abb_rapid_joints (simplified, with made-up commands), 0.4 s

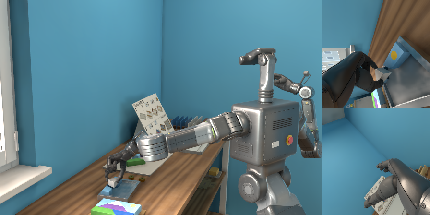R joints -1 43 75 135 -85 63 -106, 282 -399 461, 63 77 8, 73 -62 29, 96, tips 15 -12 123, 21 106 124, 4 106 125, -13 107 122, -28 104 102. L joints 55 76 -68 108 29 -99 57, 380 548 65, -39 50 -78, -79 -62 0, 19, tips 15 -23 124, 15 -69 125, 7 -45 63, -10 -42 56, -22 -42 51. Torso joints 298. Base. Camera -971 1384 736, 76 -62 -21, -63 -78 2
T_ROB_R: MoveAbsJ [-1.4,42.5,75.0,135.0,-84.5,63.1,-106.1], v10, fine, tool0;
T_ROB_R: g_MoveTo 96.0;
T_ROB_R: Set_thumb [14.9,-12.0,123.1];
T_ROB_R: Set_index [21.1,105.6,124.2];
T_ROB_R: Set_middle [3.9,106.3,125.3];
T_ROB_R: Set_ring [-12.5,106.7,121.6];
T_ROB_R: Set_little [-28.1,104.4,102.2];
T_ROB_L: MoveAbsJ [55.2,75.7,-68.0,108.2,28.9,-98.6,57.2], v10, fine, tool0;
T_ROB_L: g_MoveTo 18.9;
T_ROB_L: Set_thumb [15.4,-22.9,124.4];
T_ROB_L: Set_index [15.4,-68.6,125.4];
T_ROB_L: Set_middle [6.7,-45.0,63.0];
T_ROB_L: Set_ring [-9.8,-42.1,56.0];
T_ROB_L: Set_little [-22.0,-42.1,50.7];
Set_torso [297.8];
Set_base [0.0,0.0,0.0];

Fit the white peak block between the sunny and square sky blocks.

T_ROB_L: MoveAbsJ [53.7,74.6,-68.6,105.8,27.6,-96.1,58.6], v50, fine, tool0;
T_ROB_L: g_MoveTo 3.5;
T_ROB_L: Set_thumb [16.2,-37.5,121.3];
T_ROB_L: Set_index [17.1,-54.6,122.0];
T_ROB_L: Set_middle [6.7,-44.6,62.8];
T_ROB_L: Set_ring [-9.9,-41.9,56.2];
T_ROB_L: Set_little [-21.3,-41.3,51.3];
Set_base [0.0,0.1,0.0];
